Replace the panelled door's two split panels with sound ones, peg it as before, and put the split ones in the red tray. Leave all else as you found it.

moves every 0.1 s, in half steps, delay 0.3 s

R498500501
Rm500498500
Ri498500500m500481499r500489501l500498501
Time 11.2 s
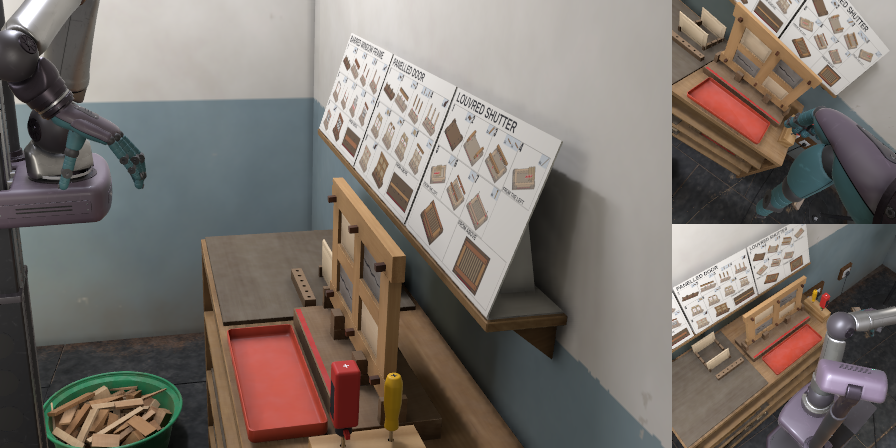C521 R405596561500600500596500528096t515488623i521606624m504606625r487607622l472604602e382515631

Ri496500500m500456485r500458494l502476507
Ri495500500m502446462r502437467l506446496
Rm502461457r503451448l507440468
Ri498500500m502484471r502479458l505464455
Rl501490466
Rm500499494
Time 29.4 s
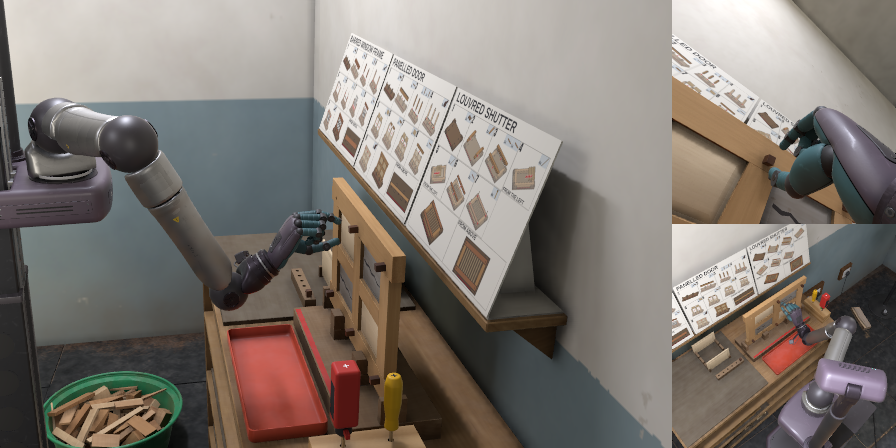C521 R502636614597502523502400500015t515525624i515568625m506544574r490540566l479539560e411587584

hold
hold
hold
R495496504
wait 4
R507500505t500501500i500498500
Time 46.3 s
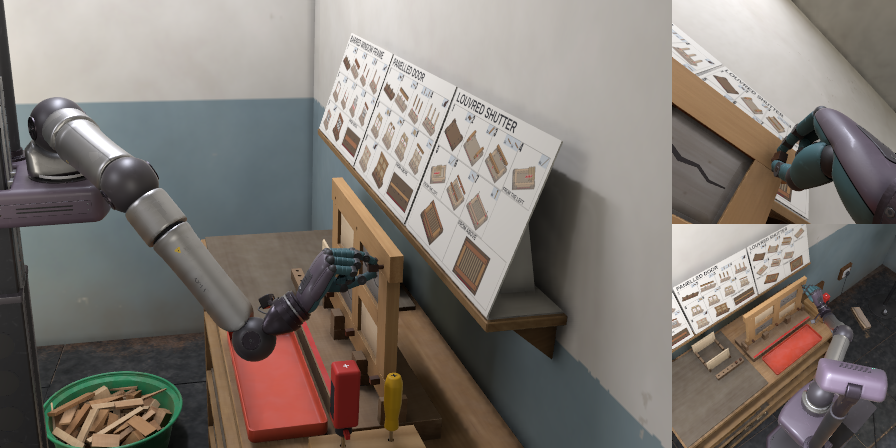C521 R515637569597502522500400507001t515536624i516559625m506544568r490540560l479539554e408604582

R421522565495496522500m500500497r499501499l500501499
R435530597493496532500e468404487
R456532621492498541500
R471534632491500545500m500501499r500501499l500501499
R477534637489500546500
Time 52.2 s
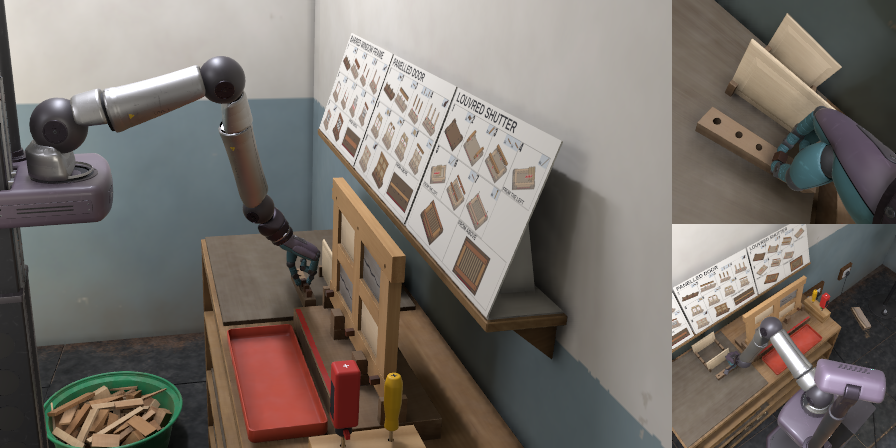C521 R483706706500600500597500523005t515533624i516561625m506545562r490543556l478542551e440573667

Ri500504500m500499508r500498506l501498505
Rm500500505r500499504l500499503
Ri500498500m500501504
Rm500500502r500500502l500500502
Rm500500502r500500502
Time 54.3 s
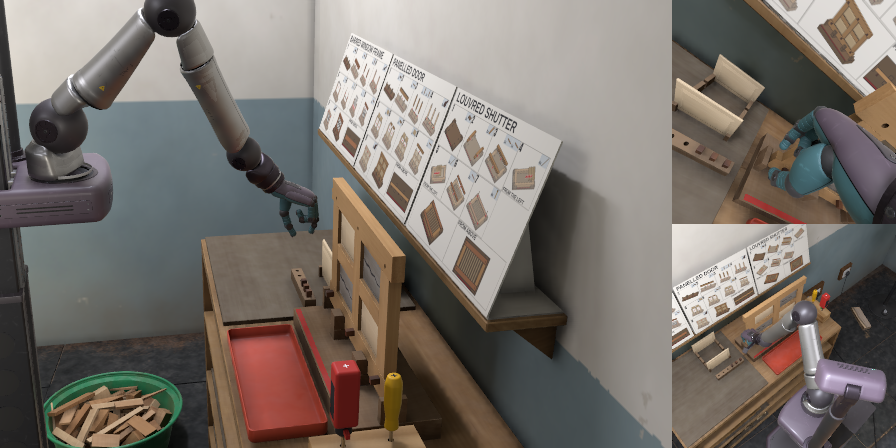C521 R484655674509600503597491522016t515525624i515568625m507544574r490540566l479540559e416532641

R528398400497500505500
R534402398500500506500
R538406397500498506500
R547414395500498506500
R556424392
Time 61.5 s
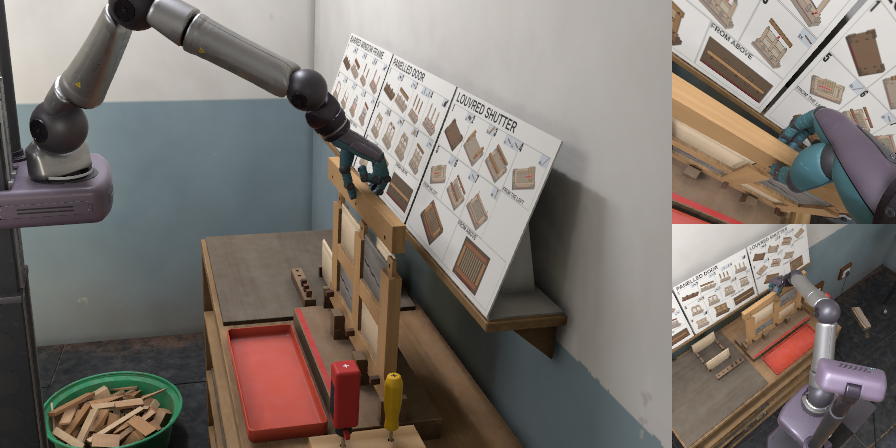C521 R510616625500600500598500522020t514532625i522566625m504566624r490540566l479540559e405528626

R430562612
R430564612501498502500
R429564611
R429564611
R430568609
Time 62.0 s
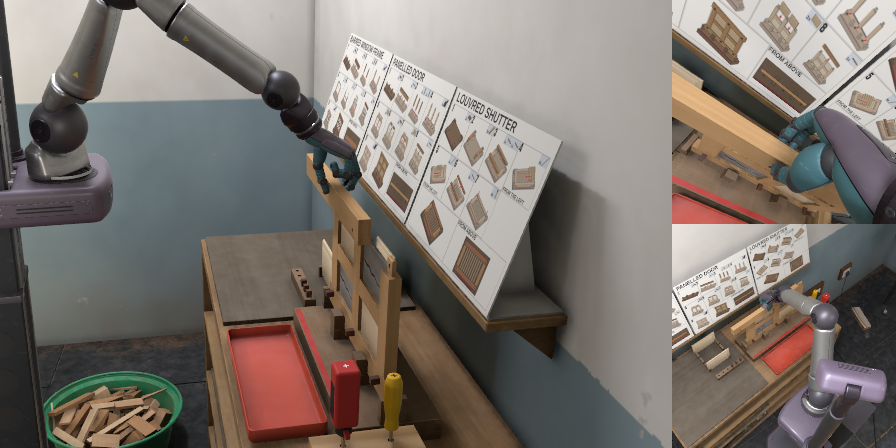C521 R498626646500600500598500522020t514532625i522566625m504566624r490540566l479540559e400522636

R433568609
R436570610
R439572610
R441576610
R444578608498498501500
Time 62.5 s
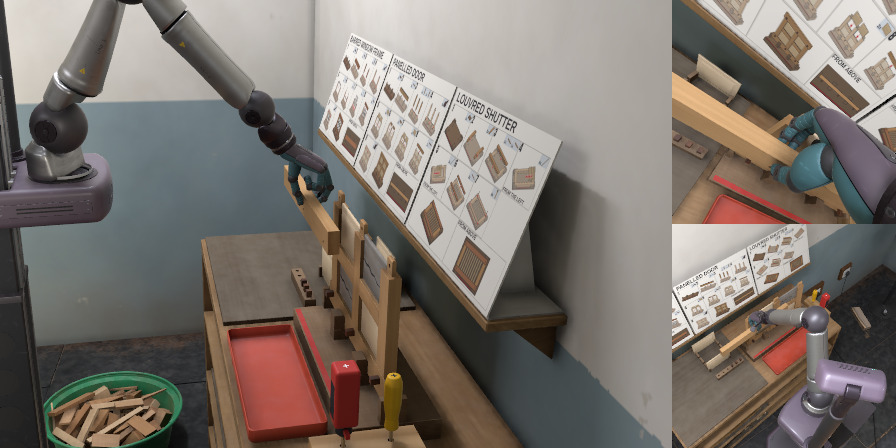C521 R484640669499600500597501523020t514532625i522566625m504566624r490540566l479540559e402521647

R447580608
R449582607e537544600
R450584608
R450584605
R452584607498500501500
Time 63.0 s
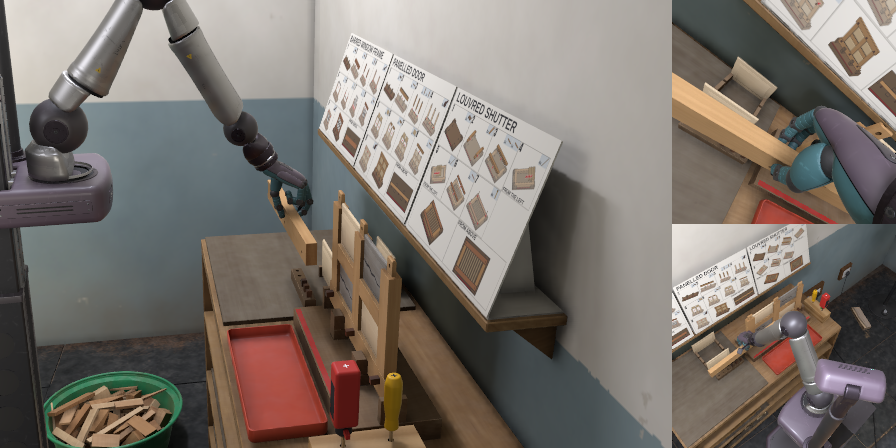C521 R472659694499600500597501524020t514532625i522566625m504566624r490540566l479540559e409527667

R452584607
R452584607
R452586604
R452592598
R454598594
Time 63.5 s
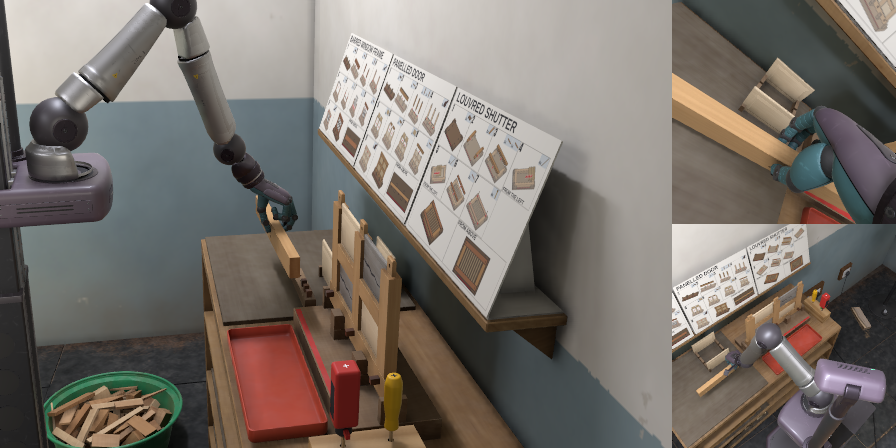C521 R463675714498600499597502523020t514532625i522566625m504566624r490540566l479540559e413540690

R459602582501500502500e501598581
R465600569e503596566
R477586543e509584545
R487566522e512568527
R494546505e513548512
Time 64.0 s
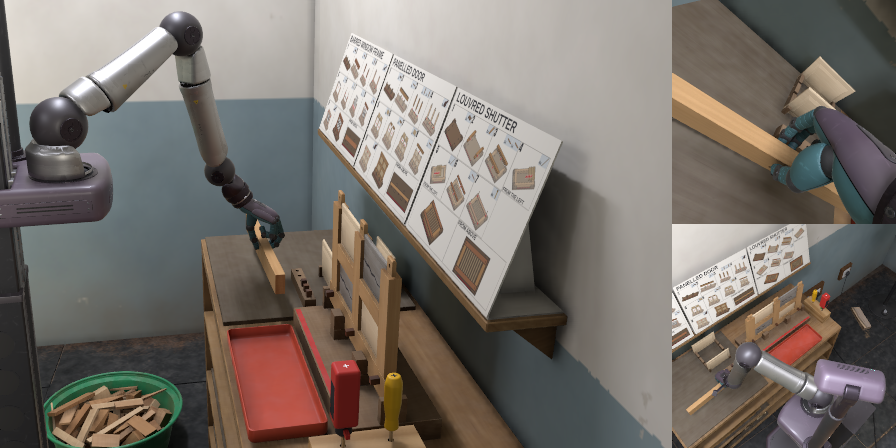C521 R454696733497600499597503523020t514532625i522566625m504566624r490540566l479540559e412559709

R497530500e512536505
R499516498e507520502
R499506498e503512503
Re501506502
hold
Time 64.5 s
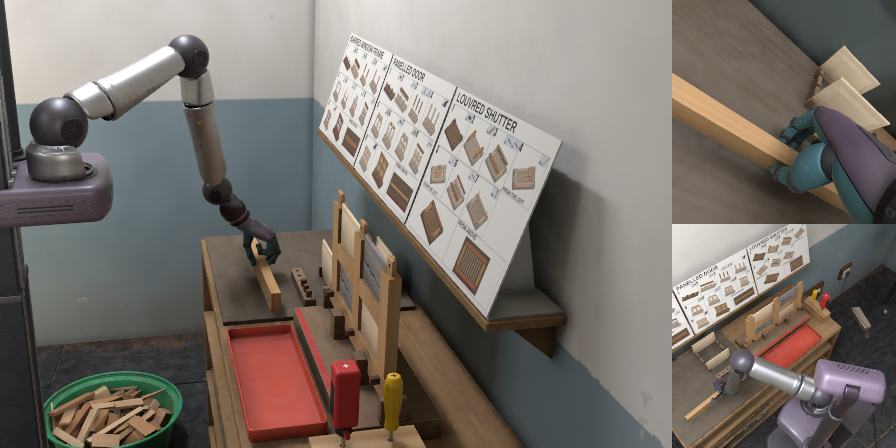C521 R453707737497600499597503523020t514531625i522566625m504566624r490540566l479540559e415569712

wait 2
R499500498t500506498i500497499m500497499
Rt499500500i500499500m500499500
Rt500498500i500502500m500502500
Rt500496500i500505500m500505500
Rt501490499i500508500m500508500
Rt501492500m501506501
Ri501501501m502501501
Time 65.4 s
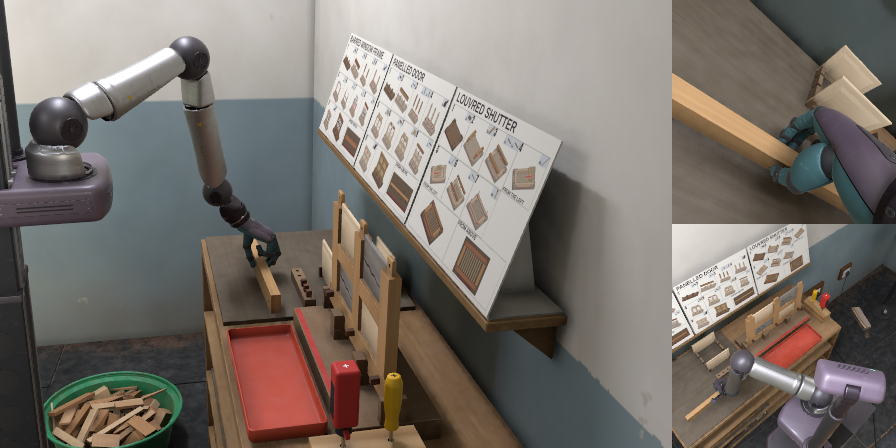C521 R453707737497600499597503523023t514529625i522567625m504567624r490540566l479540559e415569713

Rt500499500
hold
hold
R500486497m501500500
R499466496
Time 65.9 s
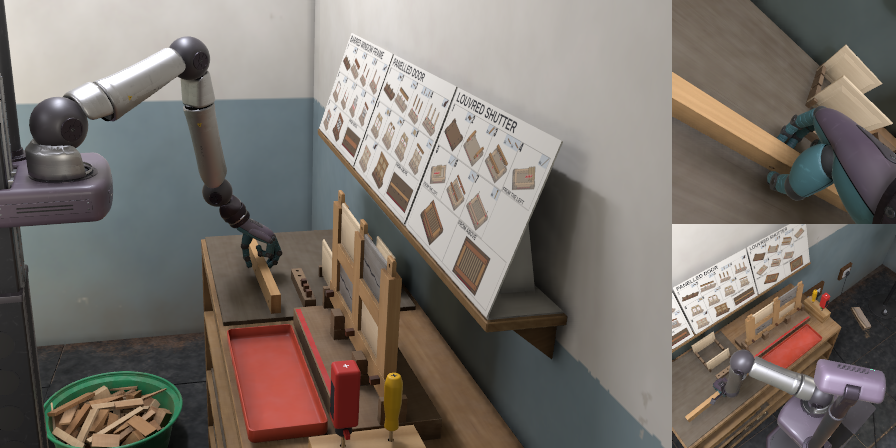C521 R453707737497600499597503523036t515521624i523572626m506572625r490540566l479540559e415569713

R502438490498502501500
R507410478497504503500
R519392460494506505500
R526384441492506506500
R535388423494508508500
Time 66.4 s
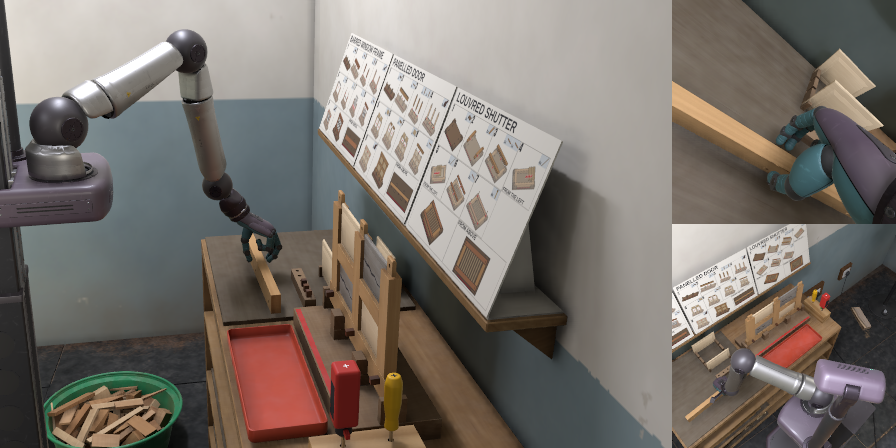C521 R453699736497600499597504523036t515521624i523572626m506572625r490540566l479540559e412562711

R539396409494506508500
R544406397496506508500
R546418387
R547426382501504504500
R547430379
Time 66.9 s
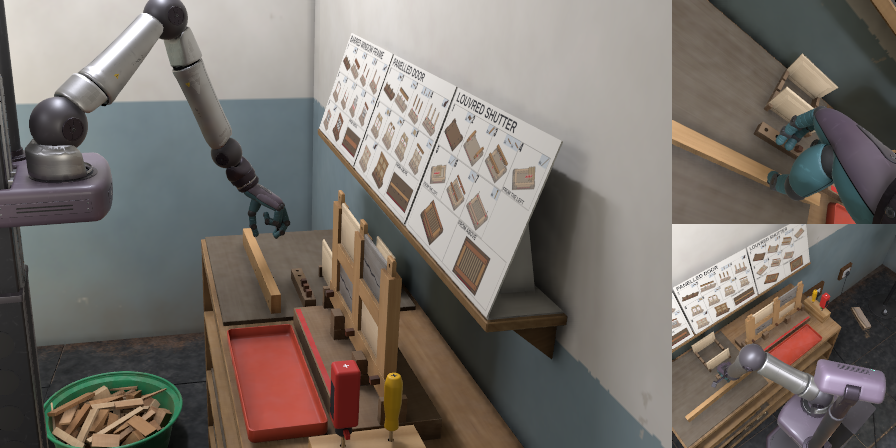C521 R460677720491599495598509518036t515521624i523572626m506572625r490540566l479540559e403543704

R547430379501504504500
R550430379
R548430380
R548432378501502502500
R548432378e496472424
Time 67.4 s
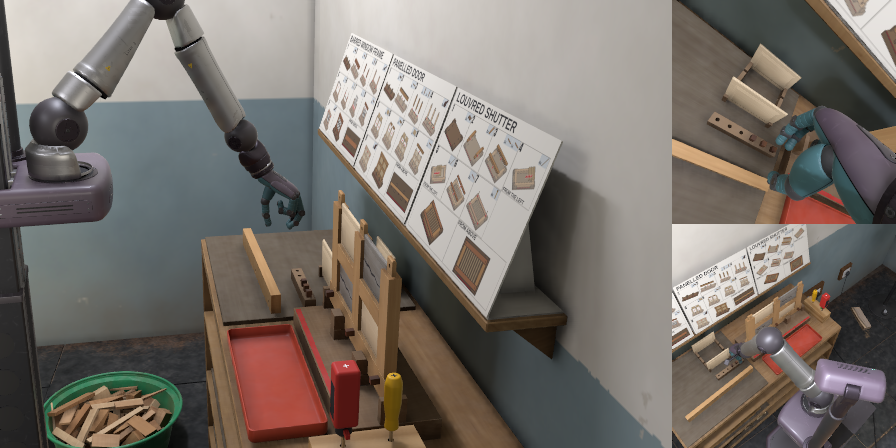C521 R470662696488599495598512516036t515521624i523572626m506572625r490540566l479540559e406531685

R547436376e496476424
R546440375503500497500e498480420
R544444373503498495500
R545448370505498490500
R545454367504496486500
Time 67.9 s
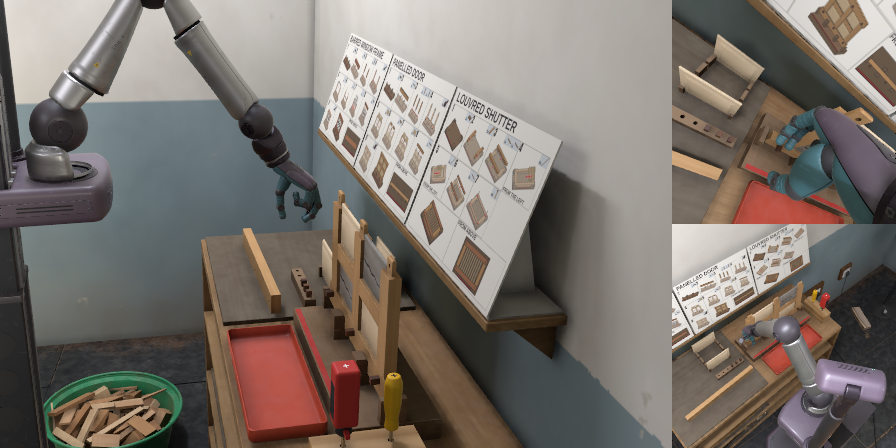C521 R482648669488599497598512515036t515521624i523572626m506572625r490540566l479540559e405525668

R544458366504496483500
R541462366504494483500
R539464364506494482500
R539466364507494481500e493518390
R542466364506494479500
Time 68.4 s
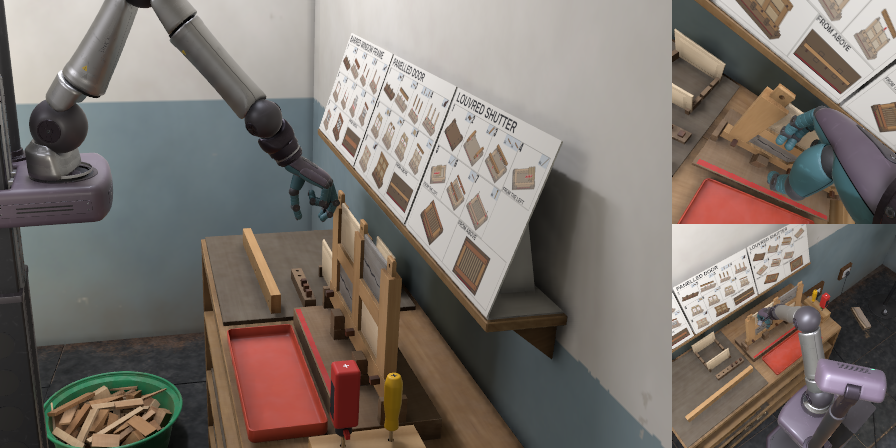C521 R491639644497600499598503518036t515521624i523572626m506572625r490540566l479540559e405523645

R542468364506494479500
R549470369506494479500
R557476373504496480500
R569484384504498480500
R582494399503500482500
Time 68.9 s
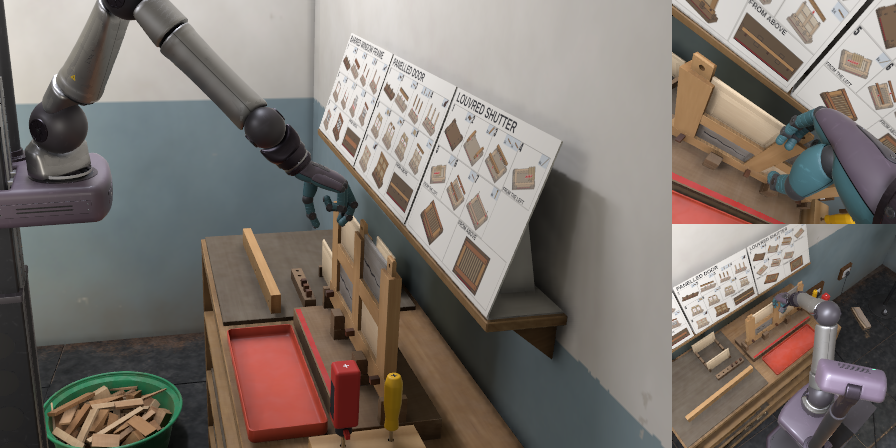C521 R502632614512599504597488523036t515521624i523572626m506572625r490540566l479540559e404528624

R582500420501502486500
R571504445500502487500
R548504467
R525502486
hold
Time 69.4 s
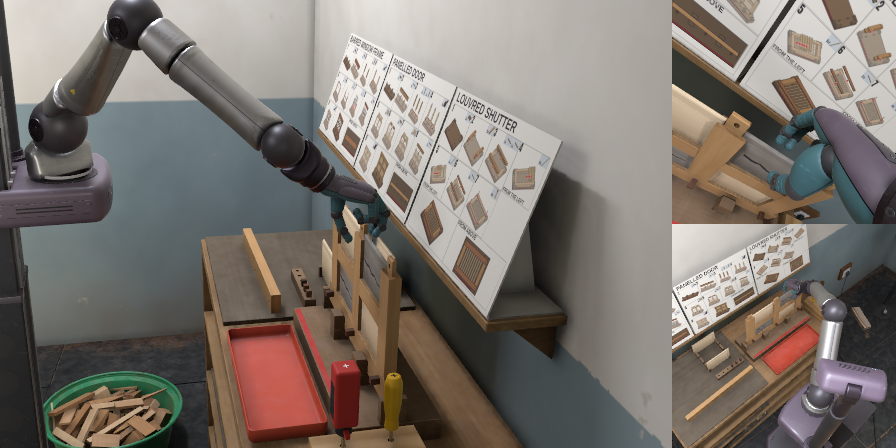C521 R517631596521598506595478523036t515521624i523572626m506572625r490540566l479540559e411541612

hold
hold
R496514501t500504500i500496500m500496500
R496532501t501505499i500496499m500498499
R496548501t500504500i500497500m500497500
R498552501t500505499i500497499
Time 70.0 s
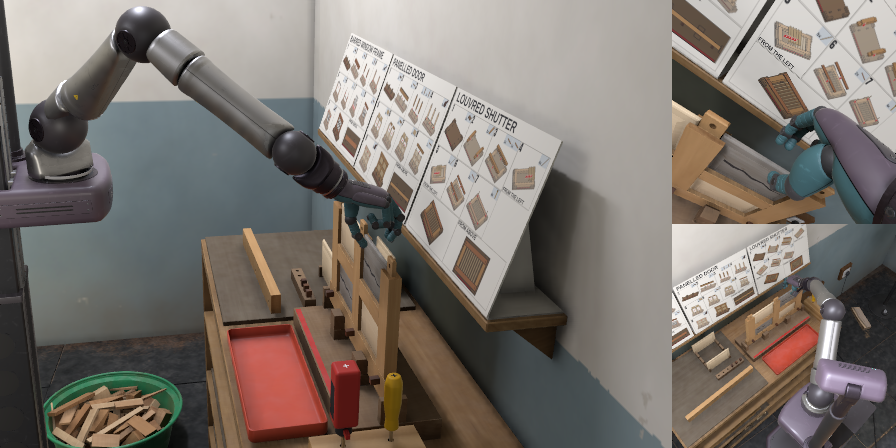C521 R521632594523597505594476522036t515521624i523572626m506572625r490540566l479540559e413544611

R498550501t500500501i501500500
R497546500i500501500
R497530500
hold
hold
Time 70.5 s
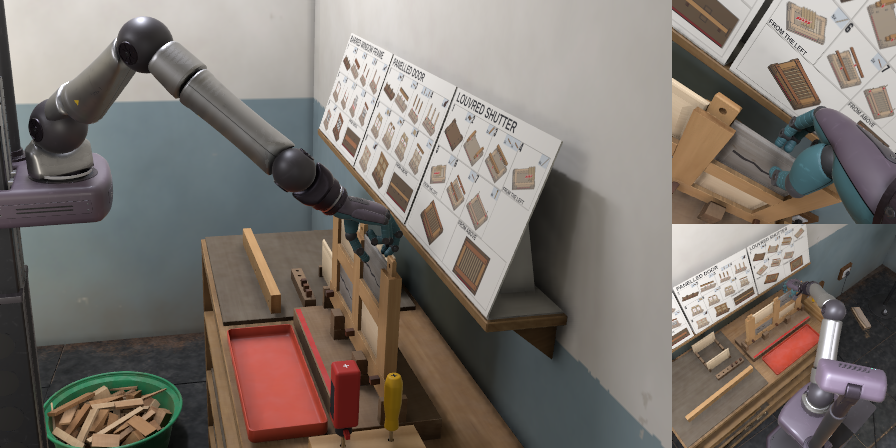C521 R521642594523597505594476522027t515526624i524567625m506569625r490540566l479540559e415549607

R497500503
hold
hold
Rt500509500i499497501m498496501
Rt501514497i499493498m498493497
Rt502515497i499493498m498493497
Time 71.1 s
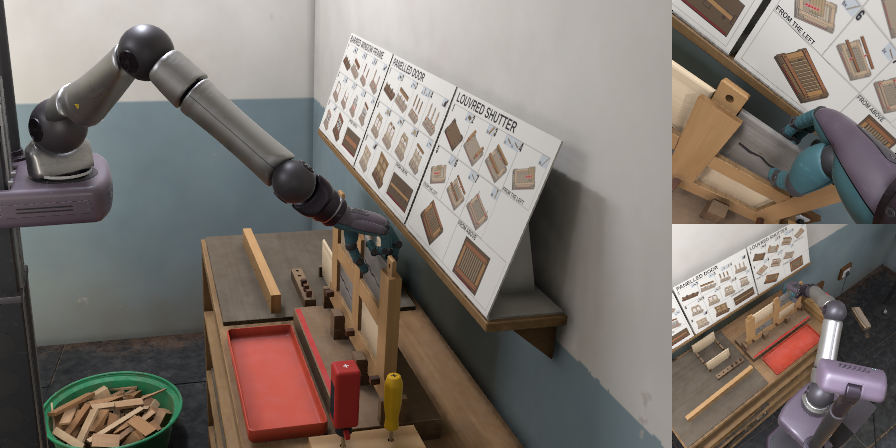C521 R521645594523597505594476522028t515525625i523568625m506568625r490540566l479540559e415550606

Rt503514496i499493498m499493497
Rt502514496i499493498m500493497
Rt501515496m500493497
Rt501515495
hold
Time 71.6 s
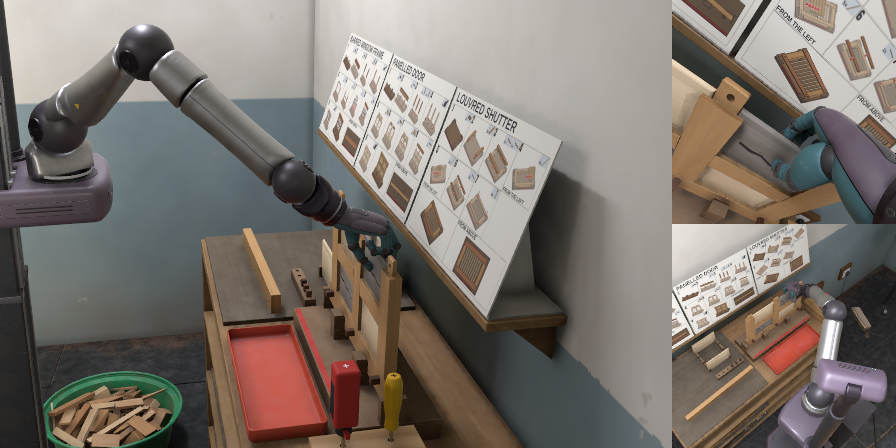C521 R521645594523597505594476522010t516537624i522562624m504562623r490541566l479540559e415550606

hold
R498486501e502492512
R498470501500500500500
R498446501498498501500
R498424504500498503500
R497402503498496504500
R497388503497496505500
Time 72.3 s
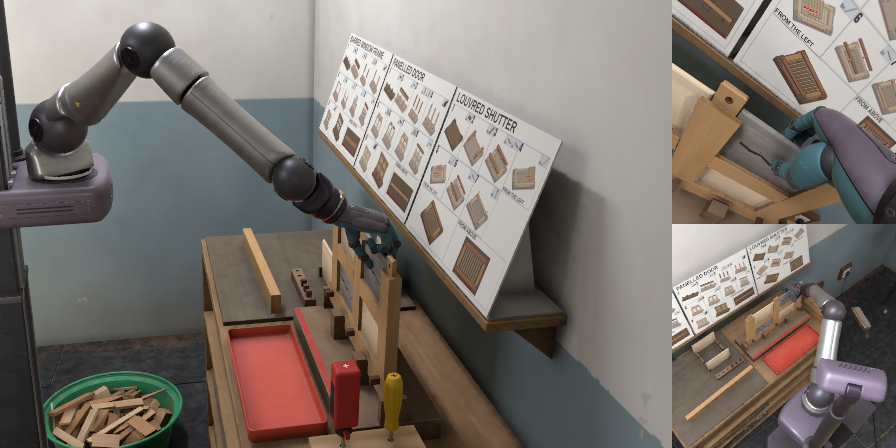C521 R521642594523597505595477523010t516537624i522562624m503562623r490541566l479540559e415548608

R498380501497496505500
R496382501498496507500
R486396499499498508500
R473422496499498511500
R453482490497500518500
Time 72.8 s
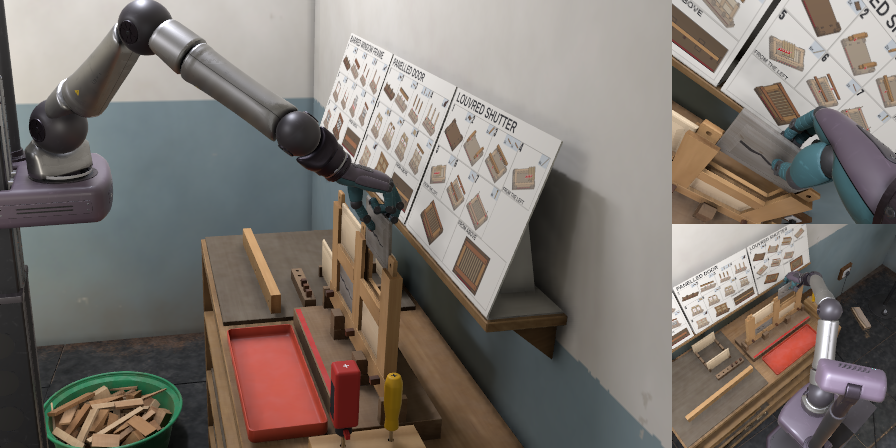C521 R520618594518598504595481526010t516537624i522562624m503562623r490541566l479540559e413539617

R436546489496500527500
R423592487496500532500
R417610486496500535500
R417612486496500535500
R417612486494500534500e525522505
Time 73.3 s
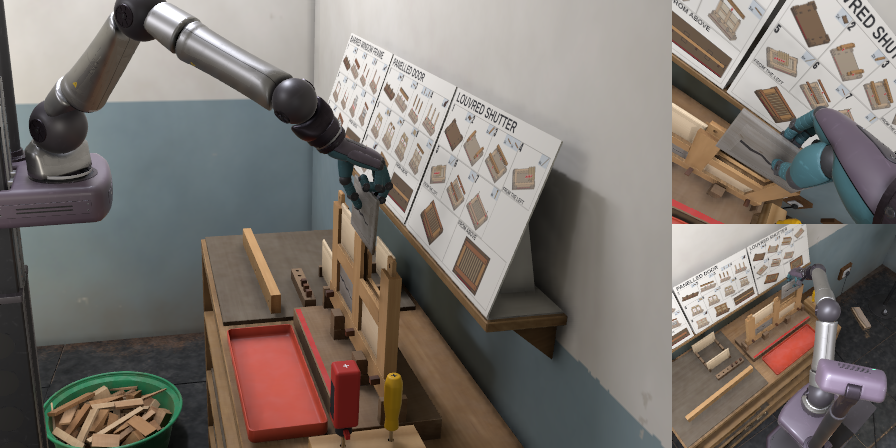C521 R511618592505600503596495526010t516537624i522562624m503562623r490541566l479540559e411536621

R420614486494500534500
R423618487494500534500
R430622489493500535500
R436626489491498536500
R444630490491498536500
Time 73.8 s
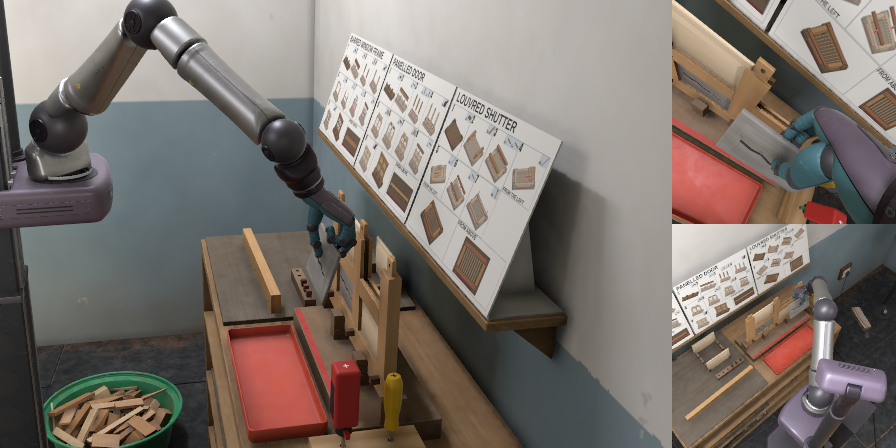C521 R494643589480598499595519526010t516537624i522562624m503562623r490541566l479540559e416540621

R451632492490498537500
R459636492488500539500
R466638494487500537500
R472636492486498536500
R474630494487498534500e555628521
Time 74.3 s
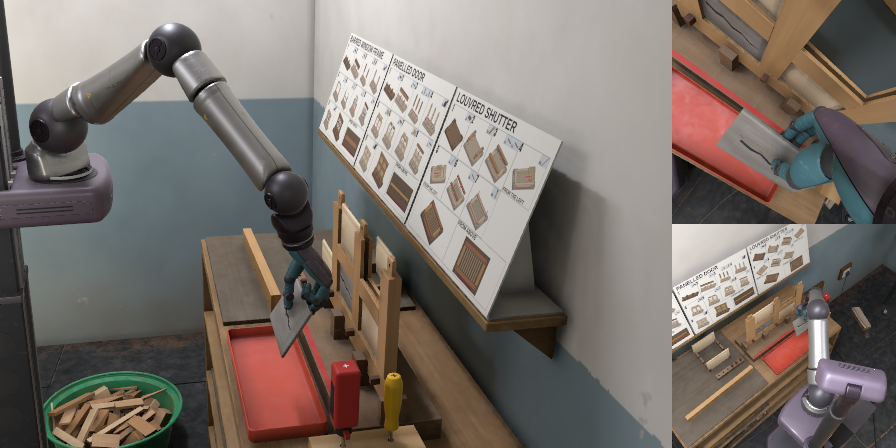C521 R481670587455589494586545525009t516537624i522562624m503562623r490541566l479540559e428555621

R479606494489498528500e542614522
R483580499491500521500e529590515
R490546501e515552511
R493520501497500505500e507526505
hold
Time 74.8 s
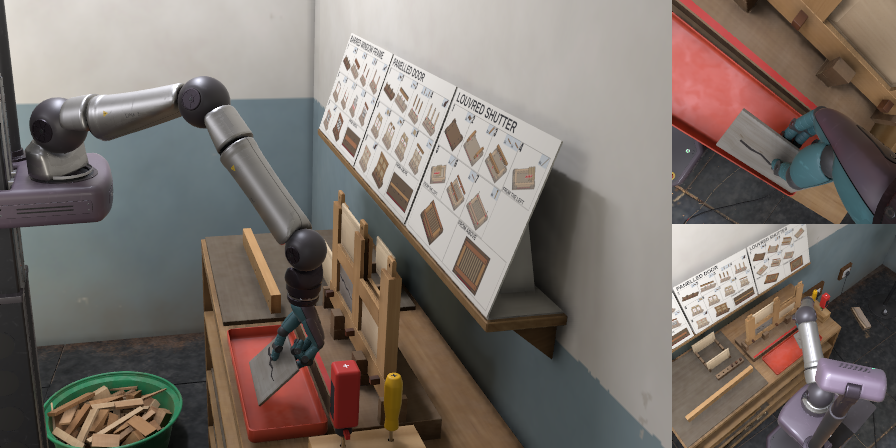C521 R476695585436576486573565521009t516537624i522562624m503562623r490541566l479540559e438579625

hold
hold
R504510505
R508522506497498500500
R511536509
R509538508497498503500
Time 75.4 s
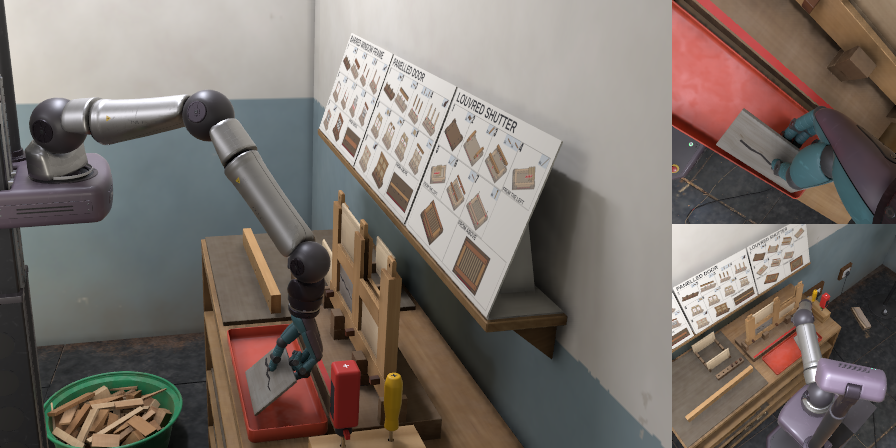C521 R475698585434574485571567520009t516537624i522562624m503562623r490541566l479540559e439583625

R505534506
R500528503
hold
hold
R498500501
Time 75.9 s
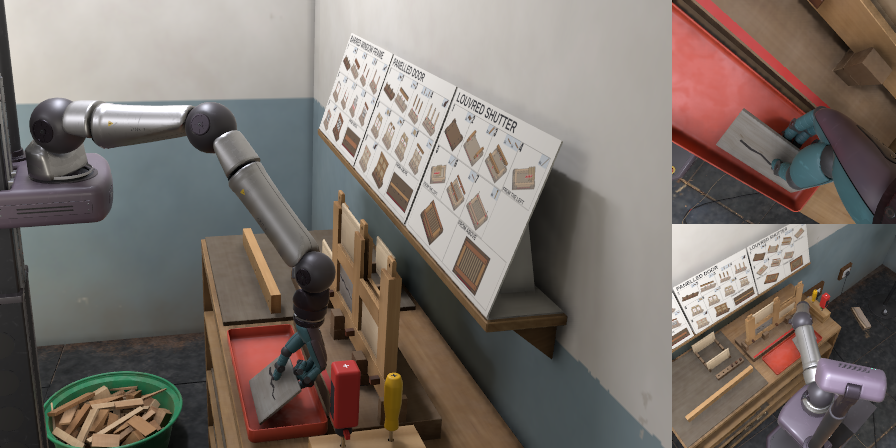C521 R477704586433573484570569520009t516537624i522562624m503562623r490541566l479540559e440591626

hold
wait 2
Rt500507498i500497499m500497499
Rt501500500i500499500m500499500
Rt500498500i500502500m500502500
R498498501500500497500t500496500i500504500m500504500
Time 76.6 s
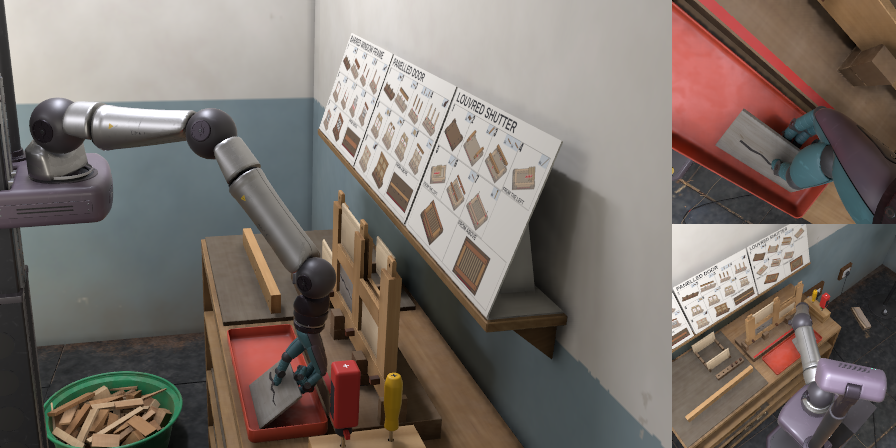C521 R477706586433573484570569520010t516537624i522562624m503562623r490541566l479540559e440592626

R498502501500502494500t500487500i500511501m500511501
R498504501501502489500t499487500i501511501m501511501
R497506500501504486500m502508501
R497506500501502483500
R498508501501504483500i501501500m502501501
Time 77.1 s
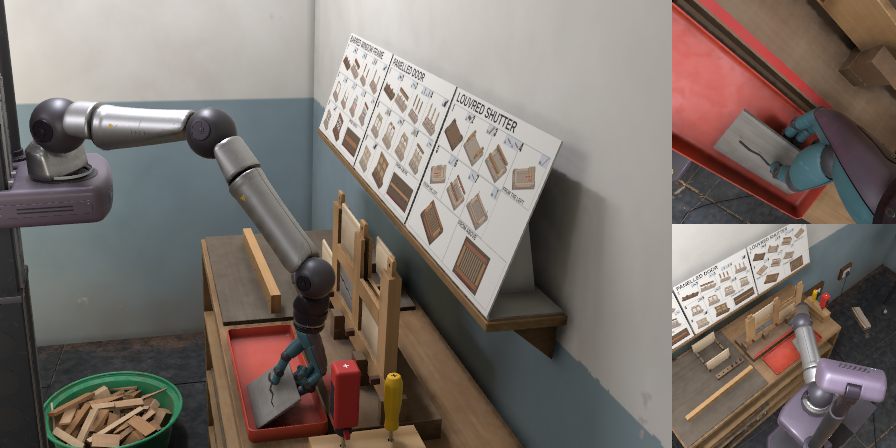C521 R477707586434574484571567520028t516528624i522571625m503570624r490540566l479540559e440591625

R498508501501502483500
R501506502503502482500
R501504502503502482500
R504500502504502480500
R504496502505500478500
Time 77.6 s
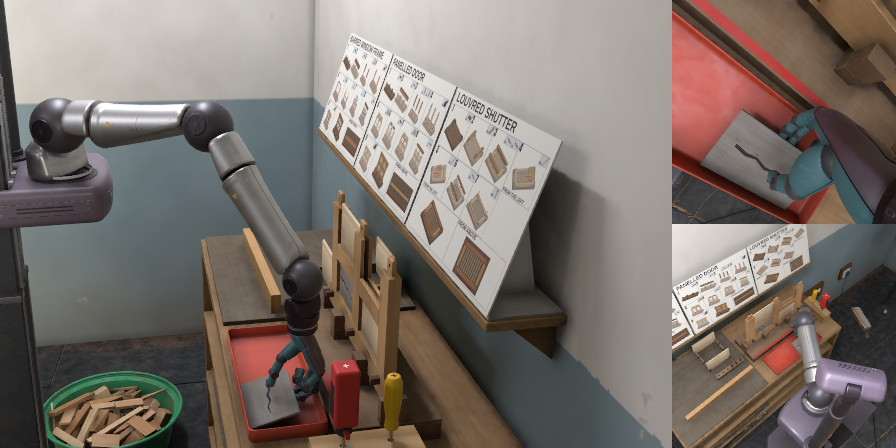C521 R478709586443581486579559519039t515522624i524576625m506576625r490540566l479540559e438586622

R507494502506500476500
R505490503505500475500
R507478502507500471500i500498500
R505462506507500468500i500496500m500497500
R504434520507500468500m500496500
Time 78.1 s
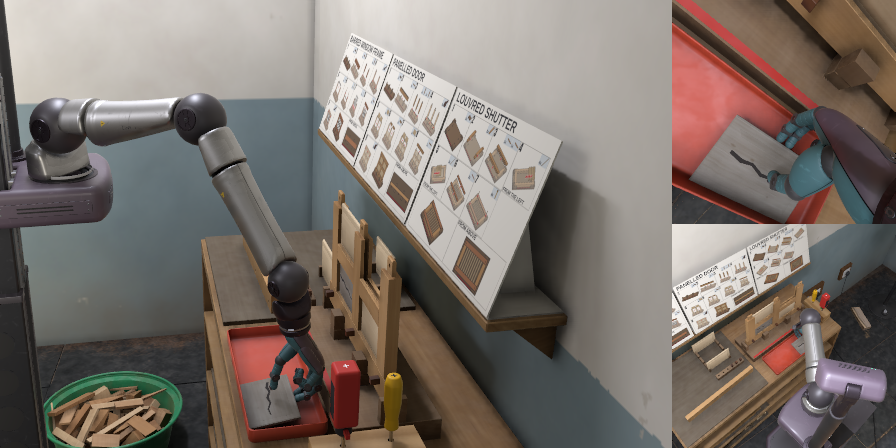C521 R480709586456589489587546520039t515522624i524576625m506576626r490540566l479540559e434581615

R502410543508500472500m500497500
R499394567506498479500
R497392586504498483500
R496406606501500489500
R496424622498502494500
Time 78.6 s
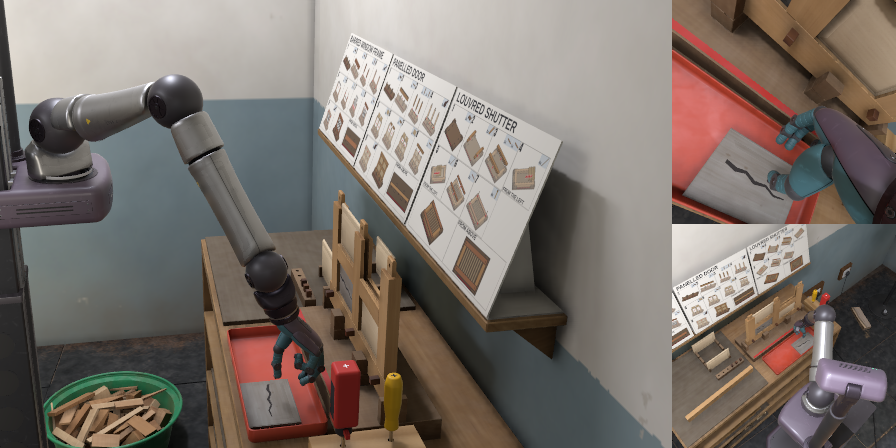C521 R482698590475597494594525522036t515522624i524572625m506572625r490540566l479540559e423566605

R496448634496506498500
R497464642496508501500
R494474644494508502500
R492478646494508502500
R494478647493508501500
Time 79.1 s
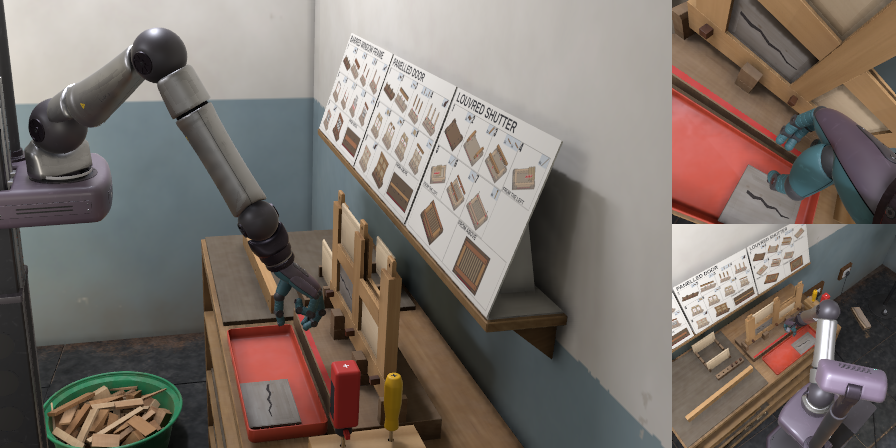C521 R482682614482598493596519520036t515522624i524572625m506572625r490540566l479540559e421549617

R497480647493508501500
R501482646493508498500
R502486645495506494500
R507492644498504488500
R511496643500502484500e497506595
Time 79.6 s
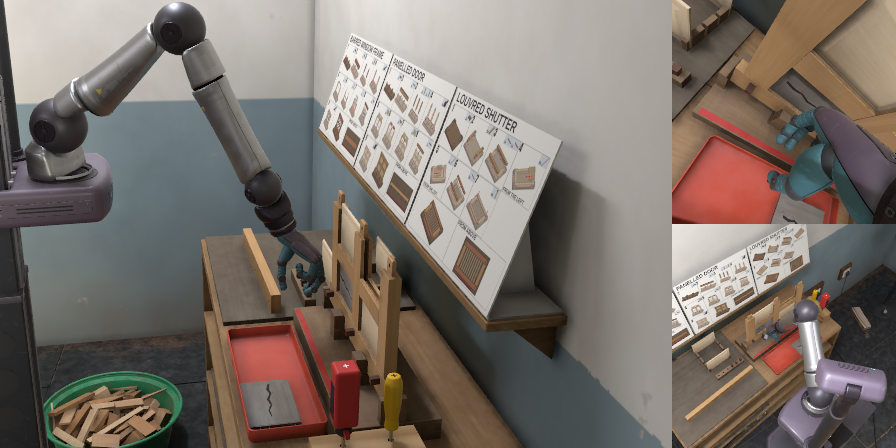C521 R481677647480597490597521513036t515522624i524572625m506572625r490540566l479540559e425542647

R515504642502500480500e504516560
R521508642503498476500e513526534
R524514640507498471500e524538516
R528516639507496468500e531548518
R530518637508496467500
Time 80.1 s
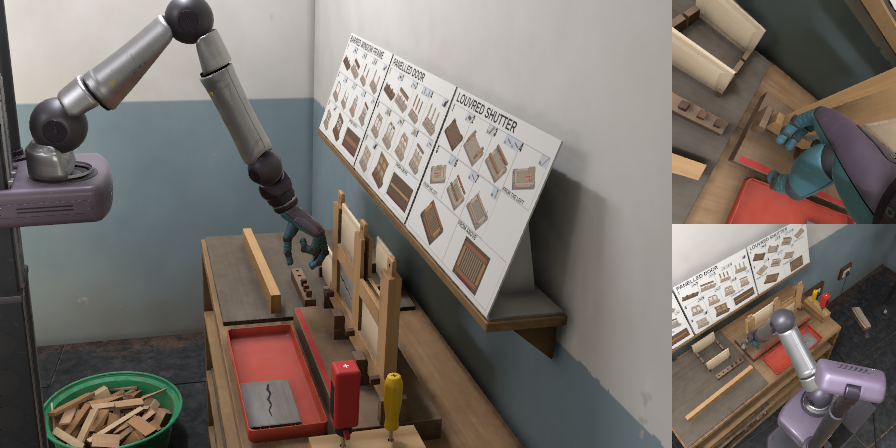C521 R485677677491599489599510511036t515522624i524572625m506572625r490540566l479540559e425543666

R532520636510494465500
R535524631513490468500
R540526618516486473500
R539524593516484481500
R533522564515484487500
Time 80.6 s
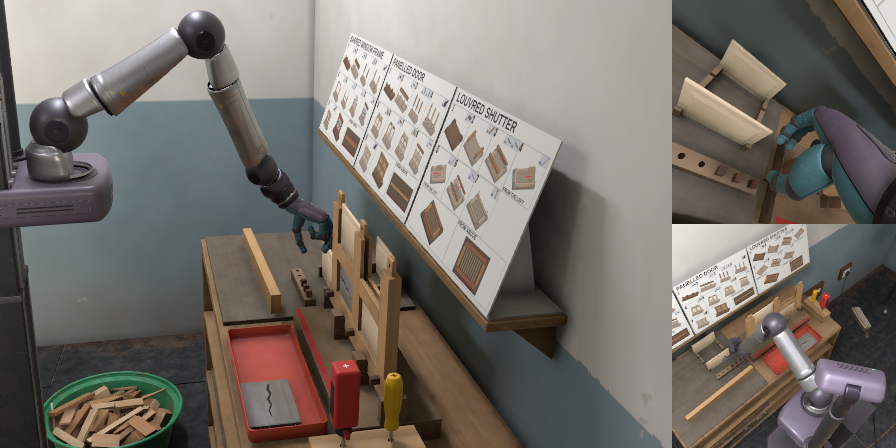C521 R492681703512599494598489514036t515522624i524572625m506572625r490540566l479540559e431555672

R521514534
hold
hold
hold
hold
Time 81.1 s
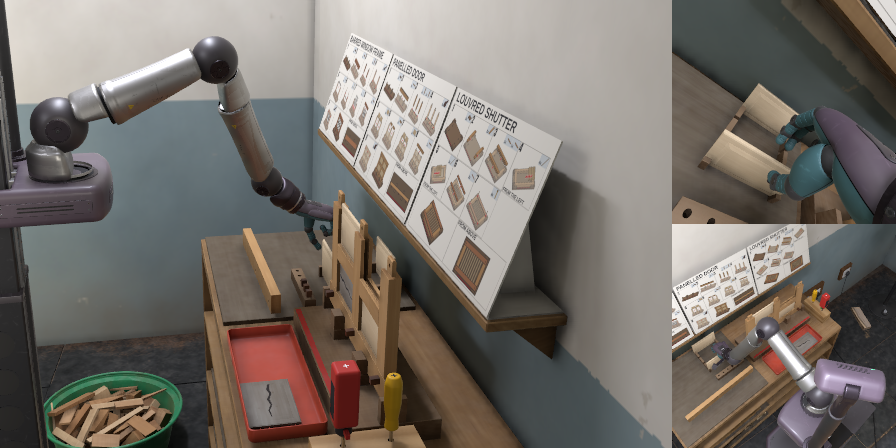C521 R499685720523597505595476522036t515522624i524572625m506572625r490540566l479540559e436565673

hold
R499498496
R500498494
hold
hold
hold
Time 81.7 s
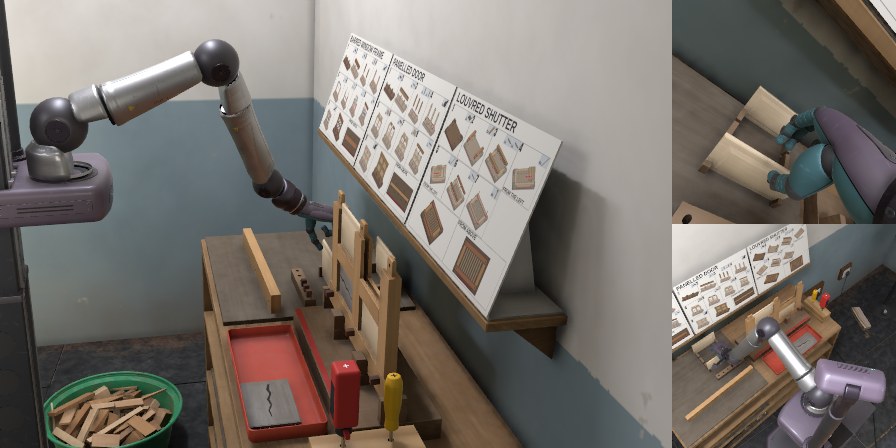C521 R499685720523597505595476522036t515522624i524572625m506572625r490540566l479540559e436565673

R499514498t500504500i500496500m500496500
R500532500i500498499m500497499
R499548498i500497500m500497500
R499552498500500500500t500504499i499497500m500497499
R496552498t500501500i500499500m500499500
R497546500t500505499i500499499m500498499r500500499
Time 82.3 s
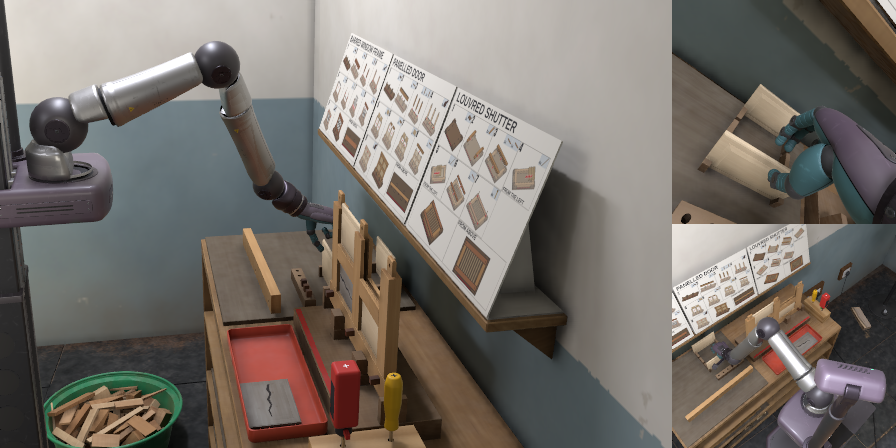C521 R499689720523597505595476522030t515525624i524570625m506569625r490540566l479540559e438569673

R499532498t500499501i500501501m500501501r500499500
Ri500501501
Rr500500501
Rt500499500
R497502497
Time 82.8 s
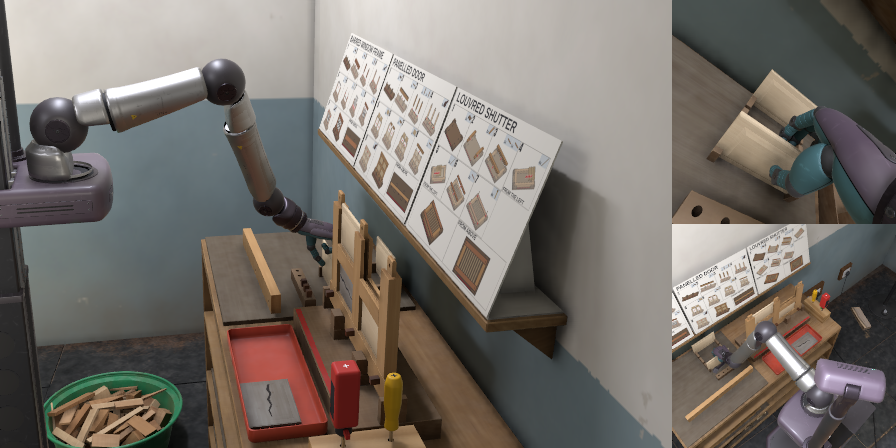C521 R500698720523597505595476522027t515527624i524569626m506568625r490540565l479540559e439576674

hold
Rt500507500i498497500m498496500
Rt501513498i498493498m498493497
Rt501513497i499493498m498493497
Rt502513497i500493498m500493497
Rt502514496i500493498m500493497
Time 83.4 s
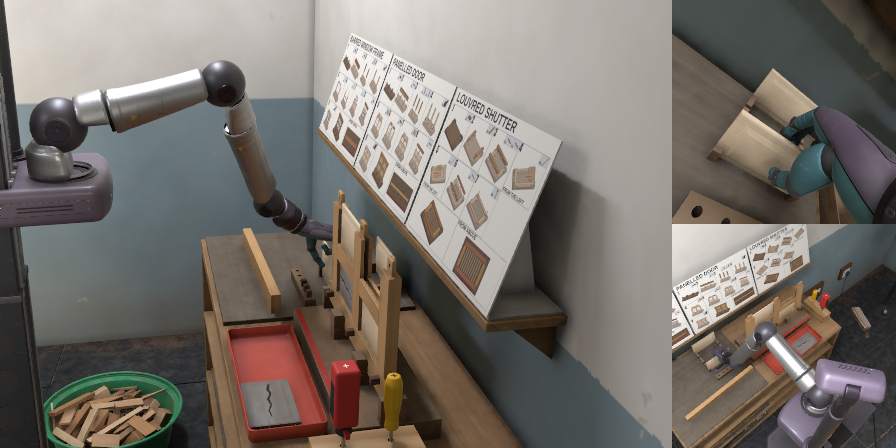C521 R499698720523597505595476522022t515529624i522567626m505566626r490540566l479540559e439576674

Rt501514496i499493498
Rt501515496
Rt501515495
hold
Rm500493497
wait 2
R500486497
R500468497e495474491
R500448497e491458489
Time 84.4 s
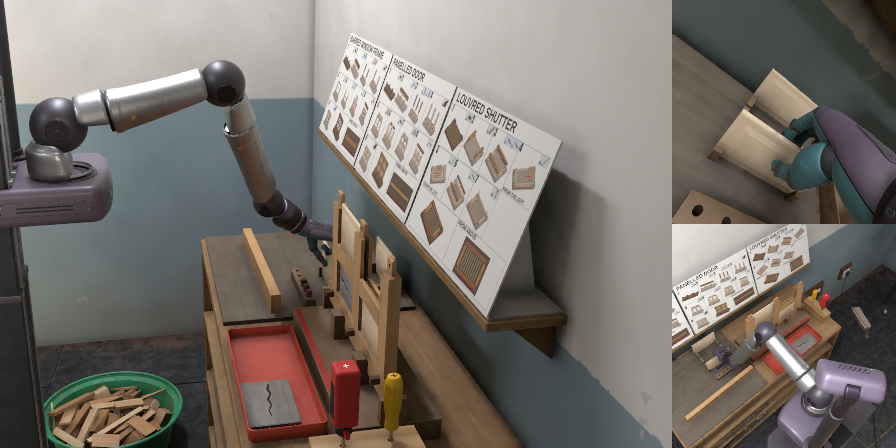C521 R499698720523597505595477523010t515536624i522561624m503561623r490540566l479540559e439576674

R497432497
R496412493500500500500
R496398483
R489392457497502503500
R483396431497502505500
